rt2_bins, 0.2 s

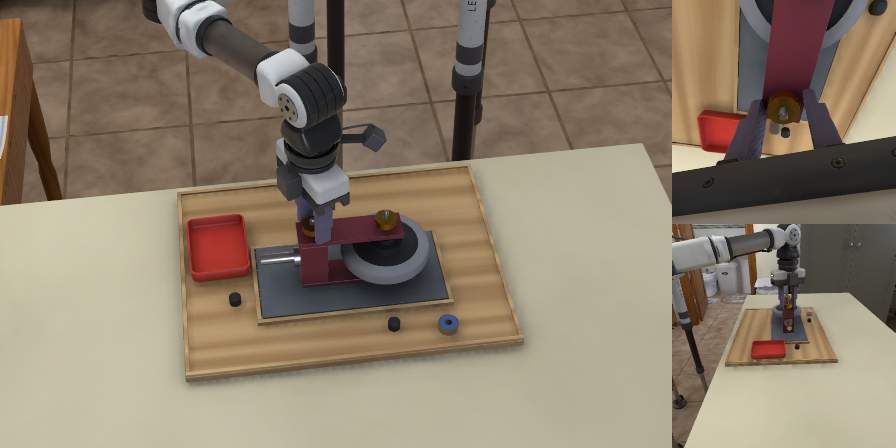R 755 18 130, 0 0 -100, 73 68 0, 37. Base. Camera 1763 281 1227, -67 -15 -73, -21 98 -1

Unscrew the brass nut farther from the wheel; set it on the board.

0 128 128 128 129 127 40 169 128 128 128
